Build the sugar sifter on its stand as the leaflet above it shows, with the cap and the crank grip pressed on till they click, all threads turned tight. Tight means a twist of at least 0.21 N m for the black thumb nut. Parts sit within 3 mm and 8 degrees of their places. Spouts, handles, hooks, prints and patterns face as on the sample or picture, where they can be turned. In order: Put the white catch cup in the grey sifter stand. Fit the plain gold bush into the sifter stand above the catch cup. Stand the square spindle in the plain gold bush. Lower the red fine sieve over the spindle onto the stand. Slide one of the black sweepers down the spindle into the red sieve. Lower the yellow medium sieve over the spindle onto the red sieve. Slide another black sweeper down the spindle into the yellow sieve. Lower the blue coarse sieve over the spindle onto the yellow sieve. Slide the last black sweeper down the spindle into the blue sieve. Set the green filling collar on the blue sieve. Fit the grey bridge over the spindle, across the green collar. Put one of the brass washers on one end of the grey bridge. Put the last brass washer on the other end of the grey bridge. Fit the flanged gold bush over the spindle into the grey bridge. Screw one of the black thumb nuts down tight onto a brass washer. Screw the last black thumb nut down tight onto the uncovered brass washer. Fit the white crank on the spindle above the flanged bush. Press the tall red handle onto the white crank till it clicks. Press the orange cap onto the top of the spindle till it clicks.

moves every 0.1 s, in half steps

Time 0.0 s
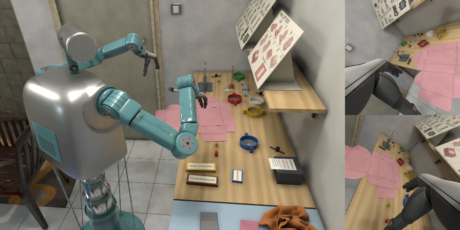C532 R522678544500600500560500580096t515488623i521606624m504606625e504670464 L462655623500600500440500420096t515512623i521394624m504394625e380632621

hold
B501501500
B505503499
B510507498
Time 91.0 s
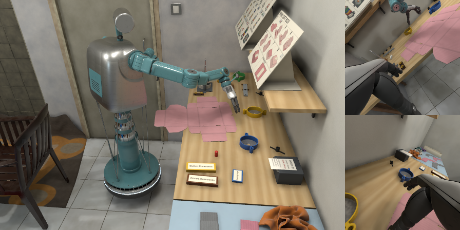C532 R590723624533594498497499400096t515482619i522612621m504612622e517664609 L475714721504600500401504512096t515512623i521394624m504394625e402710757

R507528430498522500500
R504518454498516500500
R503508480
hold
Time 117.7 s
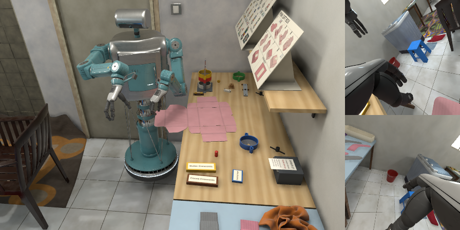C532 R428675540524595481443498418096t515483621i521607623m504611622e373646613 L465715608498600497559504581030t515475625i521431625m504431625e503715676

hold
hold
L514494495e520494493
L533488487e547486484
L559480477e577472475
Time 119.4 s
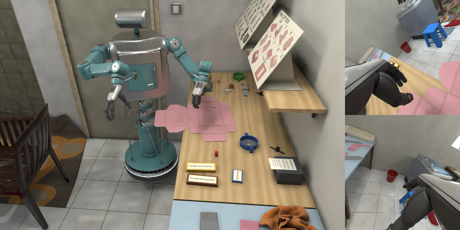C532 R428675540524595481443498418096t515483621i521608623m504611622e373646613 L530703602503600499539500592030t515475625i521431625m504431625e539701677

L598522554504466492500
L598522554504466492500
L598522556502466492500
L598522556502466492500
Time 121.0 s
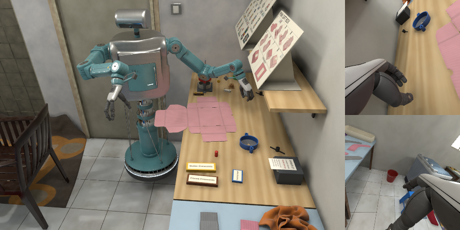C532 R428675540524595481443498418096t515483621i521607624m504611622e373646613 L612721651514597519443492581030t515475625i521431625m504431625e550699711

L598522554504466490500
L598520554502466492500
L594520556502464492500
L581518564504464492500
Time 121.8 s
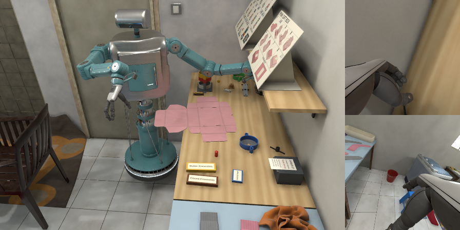C532 R428675541524595481443498418096t515483621i521607624m504611622e373646613 L644728680511595531409497541030t515475625i521431625m504431625e555693711

L534506588504462492500
L530506585504464492500
L529506577504466492500
L523504559502474494500
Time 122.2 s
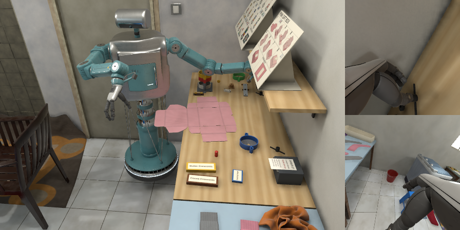C532 R428675541524595481443498418096t515483621i521607624m504611622e373646613 L650729698507593536401502515030t515475625i521431625m504431625e557691714

L516502539502482496500
L507502518
hold
L500500500
hold
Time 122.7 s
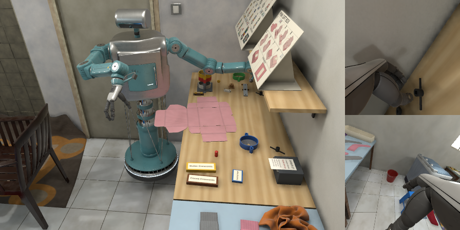C532 R428675540524595481443498418096t515483621i521607624m504611622e373646613 L652730703506593537400503507030t515475625i521431625m504431625e557690714

hold
L500510504500498500500
L502522510
L503534514500498500500
L503540514502498498500
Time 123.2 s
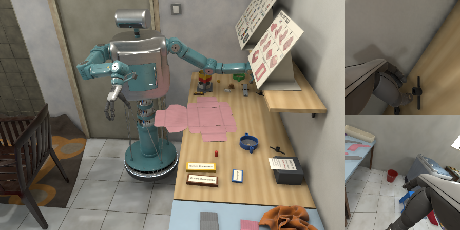C532 R428675540524595481443498418096t515483621i521607624m504611622e373646613 L652734705505593537400503506030t515475625i521431625m504431625e557690714

L502542510
L502536506500498500500
L502528502
L500518500
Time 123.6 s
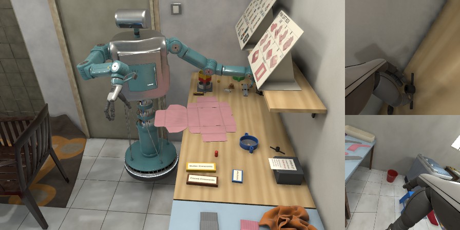C532 R428675540524595481443498418096t515483621i521607624m504611622e373646613 L653741707505593538400503505030t515475625i521431625m504431625e557690712

L500510500
hold
L500500500
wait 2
Lt500495500i500505500m500505500
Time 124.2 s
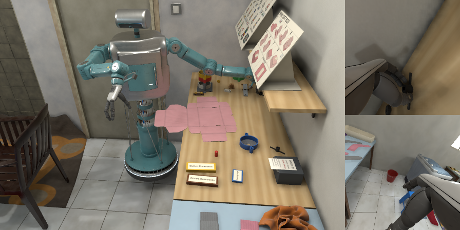C532 R428675540524595481443498418096t515483621i521607624m504611622e373646613 L653742707505593538400504505030t515475625i521431625m504431625e557690712

hold
Lt500495500i500505500m500505500
Lt500495500i500506500m500505500
Lt500496500i500505500m500505500
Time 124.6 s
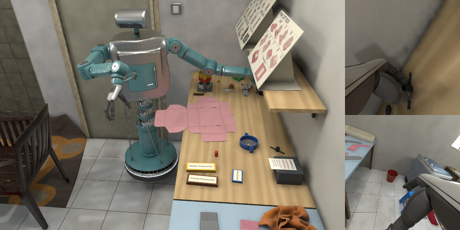C532 R428675540524595481443498418096t515483621i521607624m504611622e373646613 L653742707505593538400504505018t515470625i521437626m504437626e557690712

Lt499500500m500503500
Lt500495498i500503499m500501499
Lt501490497i500505498m500502498
Lt501486496i500506497m500503498
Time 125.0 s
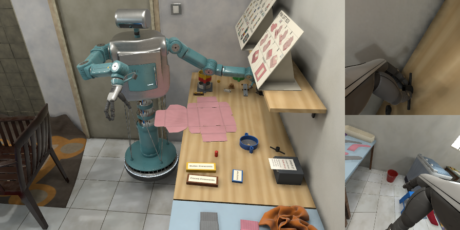C532 R428675540524595481443498418096t515483621i521607624m504611622e373646613 L653742707505593538400503505016t515469624i521439626m504438625e557690712

Lt501489497i500505498
Lt501492498i499504499m500502499
hold
Lm500503499
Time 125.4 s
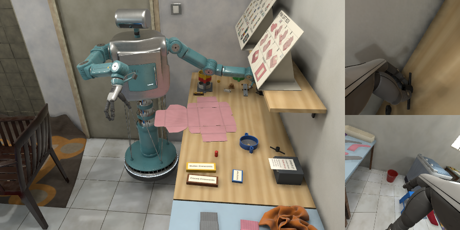C532 R428675540524595481443498418096t515483621i521607623m504611622e373646613 L653742707505593538400503505015t516468624i521439625m504438625e557690712

Li500505498
hold
hold
Le496506490
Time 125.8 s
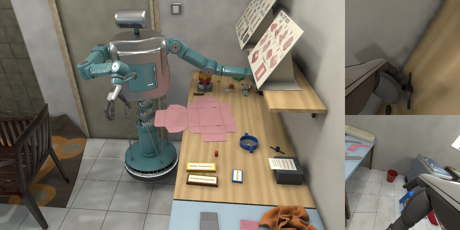C532 R428675540524595481443498418096t515483621i521607623m504611622e373646613 L653742707505593538400503505015t516468624i521439625m504438625e557690712

Le493510482
hold
hold
hold
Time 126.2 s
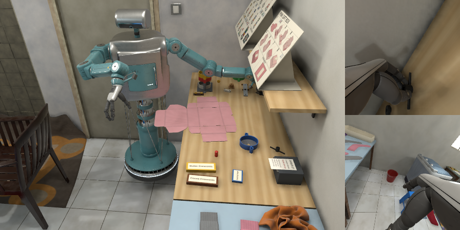C532 R428675540524595481443498418096t515483621i521608623m504611622e373646613 L653742707505593538400504505015t516468624i521439625m504438625e556692709

L498486498e496504496
L494474494500502500500
L481466479500504500500
L464468460500508500500
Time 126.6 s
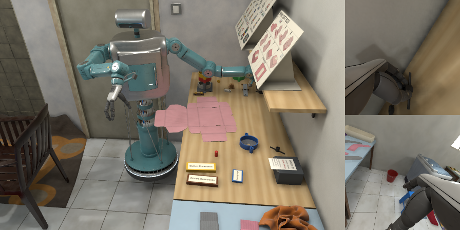C532 R428675540524595481443498418096t515483621i521608623m504611622e373646613 L651738705506593537400504506015t516468624i521439625m504438625e555694710

L443484439500512500500
L429500425500516500500t500491498i499506499
L424510418500516500500t500489497i499507498m500504499
L422510420500516500500
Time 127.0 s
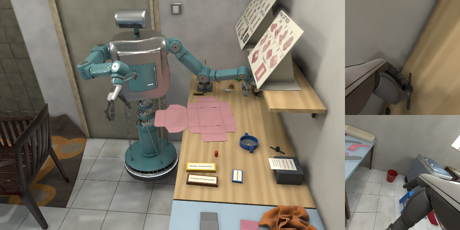C532 R428675540524595481443498418096t515483621i521608623m504611622e373646613 L638736690510593537401504517015t515468624i521439625m504438625e545704709

L421500438500518502500
L418486462500520502500
L414468496500520502500m501504498
L411454522500520500500
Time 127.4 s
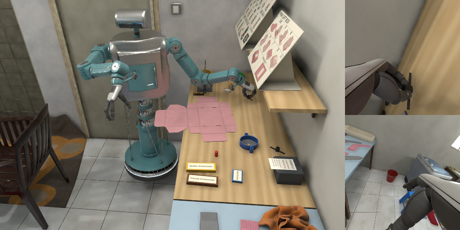C532 R428675540524595481443498418096t515483621i521608623m504611622e373646613 L621734681515593535405504530015t515468624i521439625m504438625e534711712

L408446538500520500500
L408444542502520502500
L410444544502520502500
L410444544502520502500
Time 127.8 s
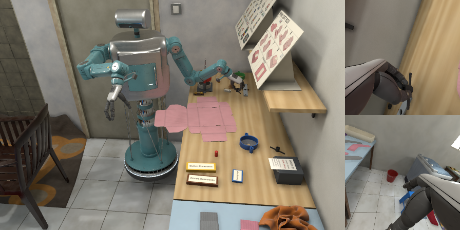C532 R428675540524595481443498418096t515483621i521608623m504611622e373646613 L602722689520592532410504544015t515468624i521439625m504438625e524715724

L416444548500520502500
L426448553500518502500
L453456568502512502500
L480464585502508502500
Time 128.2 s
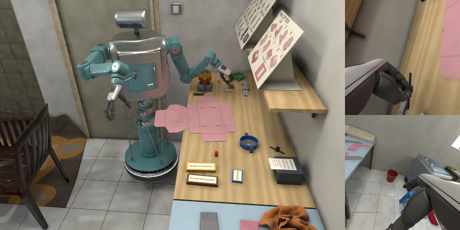C532 R427675540524595481443498418096t515483621i521608623m504611622e373646613 L586712700524592530416504555015t515468624i521439625m504438625e515714735

L503470600
L517476609
L523478611500500500500
L523476611
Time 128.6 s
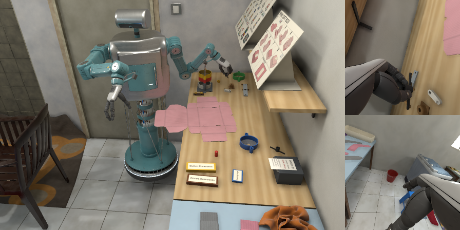C532 R428675540524595481443498418096t515483621i521608623m504611622e373646613 L588706722524593529417504556015t515468624i521439625m504438625e512710745

L523476611
L523476609
L523478609
L523478609
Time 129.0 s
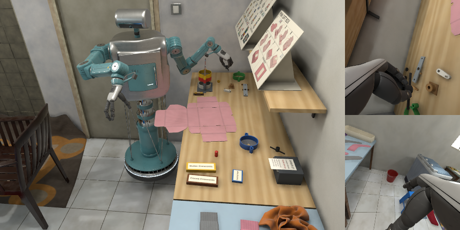C532 R428675540524595481443498418096t515483621i521608623m504611622e373646613 L593701745524593529418504556015t515468624i521439625m504438625e511704754

L523478607502500500500
L520480597
L515484575
L510490548
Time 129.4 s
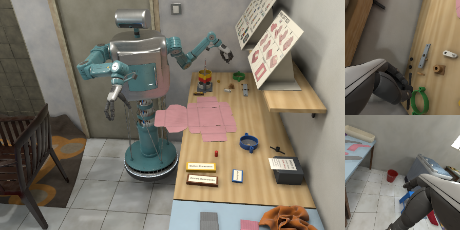C532 R428675541524595481443498418096t515483621i521608623m504611622e373646613 L597697765524593529418503557015t515468624i521439625m504438625e513697761

L505494524
Lt501492498i500504499m500502499
L500500500
Lm500503499
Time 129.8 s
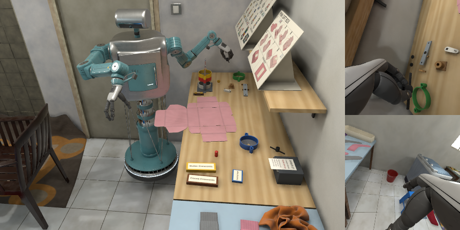C532 R428675540524595481443498418096t515483621i521608623m504611622e373646613 L597696768524592530418503557015t515468624i521439625m504438625e513695762

hold
hold
B501499500
B507494499
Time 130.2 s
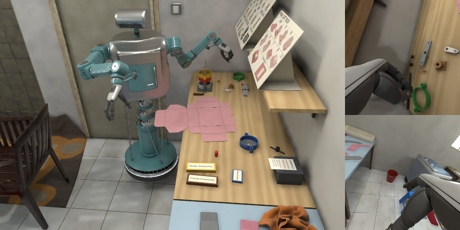C532 R427675540524595481443498418096t515483621i521609623m504611622e373646613 L597697768524592530418503557015t515468624i521439625m504438625e513696762

B519485499
B531475499
B538469498
B538469498
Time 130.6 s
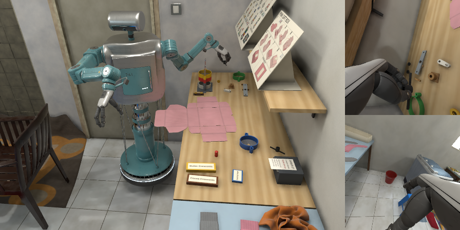C532 R417675524524595481442498418096t515483621i521609623m504611622e365646600 L588696751524592530418503557015t515468624i521439625m504438625e505696749

B531474498
B520483499
B509493500
B510496499
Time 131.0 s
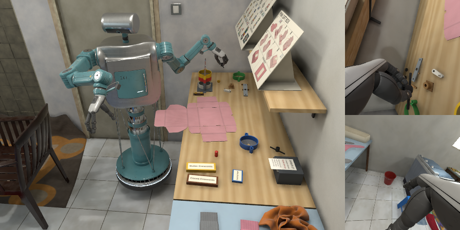C532 R412675516524595481442499418096t515483621i521609623m504611622e357646589 L583696742524592530418503557015t515468624i521439625m504438625e499696737

B523491498
B536484498
B543481497
B541482497
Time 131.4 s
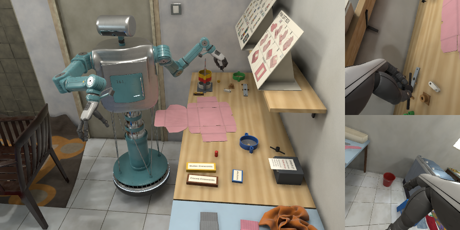C532 R406675499524595481441499419096t515483620i521609623m504611622e353646575 L579696724525592529419503558015t515468624i521439625m504438625e496696723

B532486498
B516493499
hold
hold
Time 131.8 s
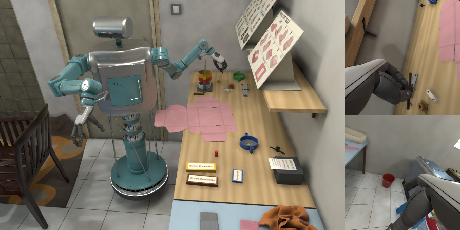C532 R403675492524595481441499419096t515483620i521609623m504611622e350646566 L577696716525592530419503558015t515468624i521439625m504438625e493696713

hold
hold
hold
hold
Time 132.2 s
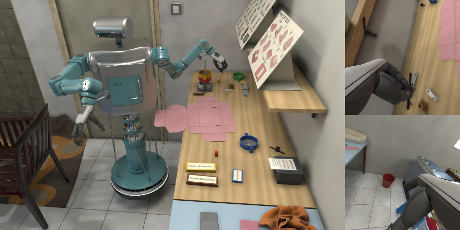C532 R404675493524595481441498419096t515483620i521609623m504611622e350646566 L578696717524592529419503558015t515468624i521439625m504438625e493696713

hold
hold
L489494512500502500500
L479488529500504500500
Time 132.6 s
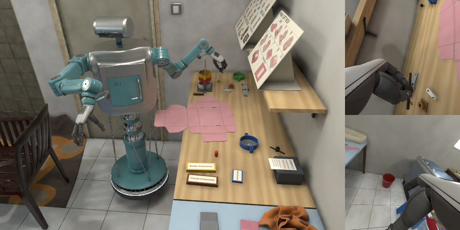C532 R404675493523595481441498419096t515483620i521609623m504611622e350646566 L576696719525592529419503559015t515468624i521439625m504438625e493695714

L462478552500510500500
L449470570500512500500
L440464581500514500500
L434460583500516500500e468464533
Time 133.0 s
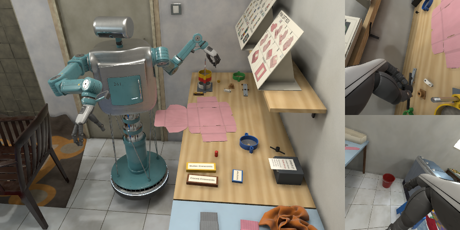C532 R404675493524595481441498419096t515483620i521609623m504611622e350646566 L565689733527592527425503566015t515468624i521439625m504438625e486690719

L432454577500520500500e473460531
L435454567500522500500
L448468554500520500500t502491497i500506498
L462488540500516500500t501492498i500505498e477466521
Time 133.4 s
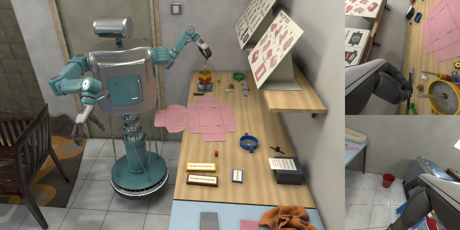C532 R404675493524595481441498419096t515483620i521610623m504611622e350646566 L553681746532592522436504576015t516468624i521439625m504438625e481682725

L481506523500510502500e478484509
L494516510e482494503
L500514502
hold
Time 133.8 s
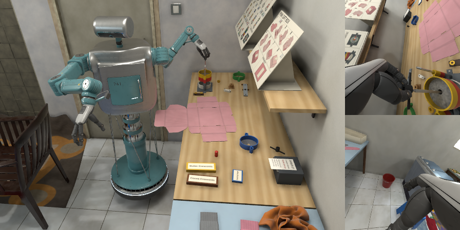C532 R404675493524595481441498419096t515483620i521610623m504611622e350646566 L551684748532593521438504578015t516468624i521439625m504438625e477679727

hold
hold
L498502500500500498500
L496504500500498494500
L496508502500498494500
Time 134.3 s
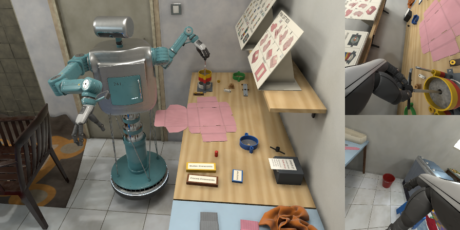C532 R404675493523595481441498419096t515483620i521610623m504611622e350646566 L551684748534592521437505578015t516468624i521439625m504438625e477681726

L498510502500500496500
L500510500500500498500
L500512500
L500512500
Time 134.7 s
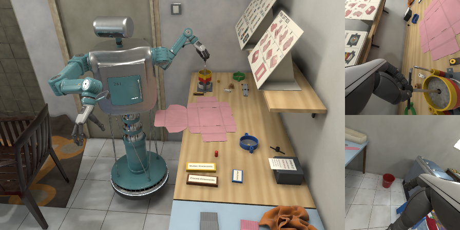C532 R404675493523595481441498419096t515483620i521610623m504611622e350646566 L551687748535591521437506578015t516468624i521439625m504438625e476683725

L500512500
L500510500
L498510500
L500508500
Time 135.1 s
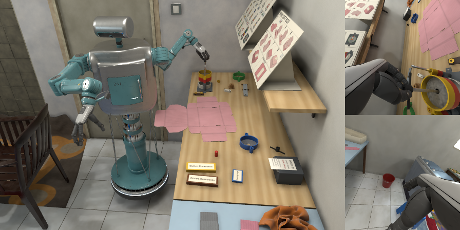C532 R404675493523595481441498419096t515483620i521610623m504611622e350646566 L551689748535591521437506578015t515468624i521439625m504438625e475684725

L500504500
hold
hold
L500516500
L500534500
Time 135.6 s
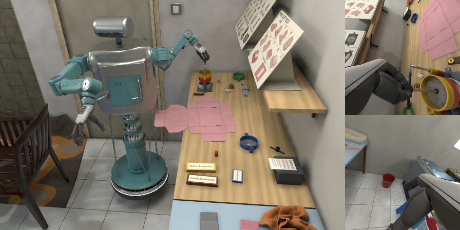C532 R404675493524595481441498419096t515483620i521610623m504611622e350646566 L551690748535591521437506578015t515468624i521439625m504438625e475685724

L500554500
L500566500
L500574500
L500576500
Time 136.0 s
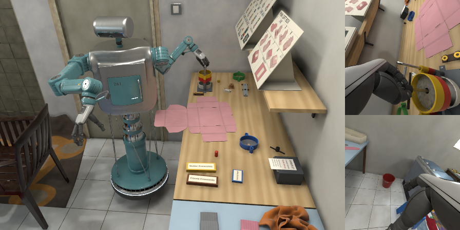C532 R404675493523595481441498419096t515483620i521610623m504611622e350646566 L551703748535591521437506578015t515468624i521439625m504438625e473691720

L500570498e497534476
L500560500
L500540500
L500522500
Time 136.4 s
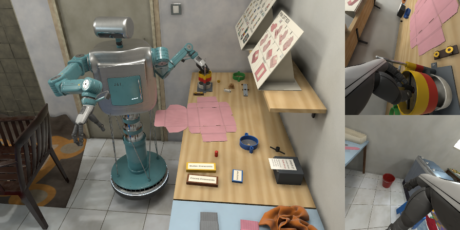C532 R404675493523595481441498419096t515483620i521610623m504611622e350646566 L551716748535591521437506578015t515468624i521439625m504438625e472696716

hold
L500502500
hold
L500500500
hold
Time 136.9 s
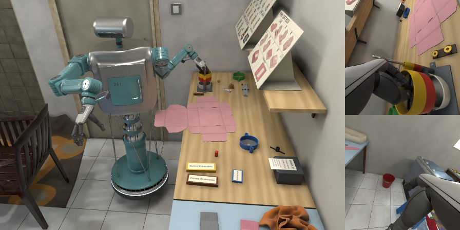C532 R404675493524595481441498419096t515483620i521610623m504611622e350646566 L551717748535591521437506578015t515468624i521439625m504438625e472696716

Lt501496499i500502500m500501500
Lt501500500i500501500m500501500
Lt500501500i500499500m500499500
Lt500502500i500498500m500498500
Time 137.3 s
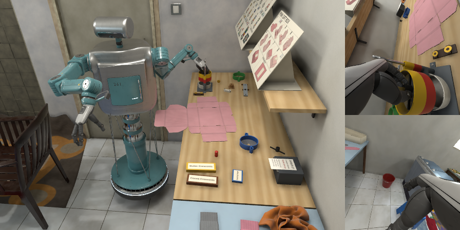C532 R404675493524595481441498419096t515483620i521610623m504611622e350646566 L551717748535591521437506578018t516470625i521438625m504437626e472696716

Lt500502500i500497500m500497500
Lt500503500i500497500m500497500
hold
Li500498500
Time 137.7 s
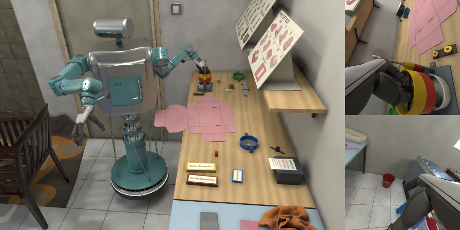C532 R404675493523595481441498419096t515483620i521610623m504611622e350646566 L551717748535591521437506578024t516473625i521435625m504434626e472696716

Lm500499500
hold
L500488500
L500468500
L500440500
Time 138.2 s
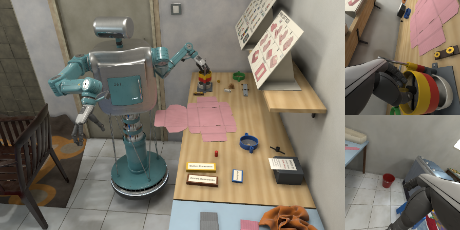C532 R404675493523595481441498419096t515483620i521610623m504611622e350646566 L551712748535591521437506578025t516473624i521434625m504433626e472695717

L500416500
L500400500e515460529
L500396500
L500408500
